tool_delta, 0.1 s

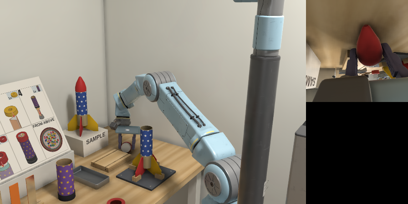R -129 634 1368, -4 94 -35, 99 0 -11, 45. Camera 660, 0 30 95, 100 -1 0

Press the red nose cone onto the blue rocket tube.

R500500500500500500497
